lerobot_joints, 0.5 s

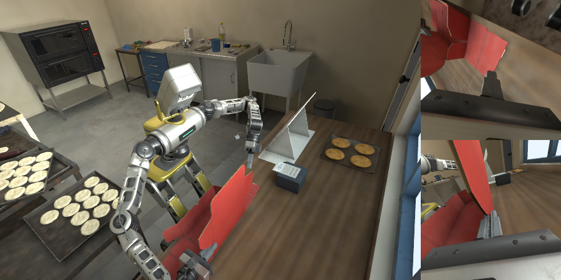R joints 52 56 -57 54 -26 96 -102, 470 -306 70, -2 99 -14, 100 2 -1, 3. L joints 63 68 -66 129 -87 58 -113, 374 131 79, 18 -61 -77, -15 76 -64, 0. Torso joints 313. Base. Camera 798 -638 865, -53 62 -57, 79 60 -9
{"right_j1.pos": 51.7, "right_j2.pos": 56.3, "right_j3.pos": -56.8, "right_j4.pos": 54.0, "right_j5.pos": -26.0, "right_j6.pos": 95.8, "right_j7.pos": -102.4, "right_grip.pos": 2, "left_j1.pos": 63.1, "left_j2.pos": 67.9, "left_j3.pos": -65.6, "left_j4.pos": 128.5, "left_j5.pos": -86.5, "left_j6.pos": 57.5, "left_j7.pos": -112.6, "left_grip.pos": 0, "t1.pos": 312.7, "forward.pos": 0.0, "left.pos": 0.0, "turn_left.pos": 0.0}

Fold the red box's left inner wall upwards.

{"right_j1.pos": 51.0, "right_j2.pos": 54.0, "right_j3.pos": -55.9, "right_j4.pos": 49.0, "right_j5.pos": -23.7, "right_j6.pos": 99.5, "right_j7.pos": -104.1, "right_grip.pos": 0, "left_j1.pos": 57.9, "left_j2.pos": 68.7, "left_j3.pos": -67.0, "left_j4.pos": 125.3, "left_j5.pos": -85.8, "left_j6.pos": 52.5, "left_j7.pos": -120.3, "left_grip.pos": 0, "t1.pos": 312.6, "forward.pos": 0.0, "left.pos": 0.0, "turn_left.pos": 0.0}
